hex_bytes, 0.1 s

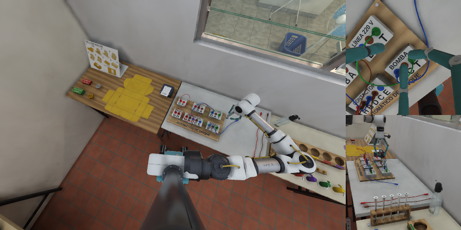R 469 942 344, 0 100 1, -17 1 -99, 34, tips 0 -40 200, 13 7 200, -13 8 199. Base. Camera 1159, -1 93 36, 100 1 0

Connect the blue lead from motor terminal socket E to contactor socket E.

8F476A8618017FD929CD8800800800800800800800800800800800800
